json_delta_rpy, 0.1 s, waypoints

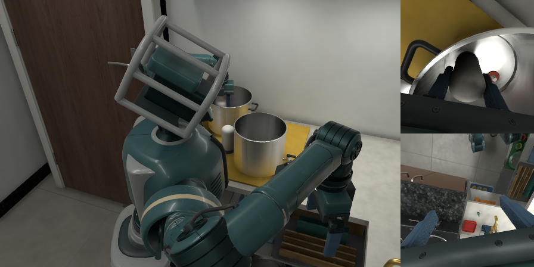R 327 -259 352, 0 0 -100, 0 100 0, 110. L 198 647 98, 0 1 -100, 99 -11 0, 50. Base. Camera 91 -769 951, 1 82 -57, 100 -4 -4

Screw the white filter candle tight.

{"right": {"position": {"x": 0.5, "y": 1.5, "z": 0.6}, "rotation": {"roll": -0.1, "pitch": 0.0, "yaw": 0.0}}, "left": {"position": {"x": 0.0, "y": 0.0, "z": -7.6}, "rotation": {"roll": -0.4, "pitch": 0.6, "yaw": -27.5}, "grip": 0.36}, "base": {"forward": -0.1, "left": 0.0, "turn_left": 0.0}}
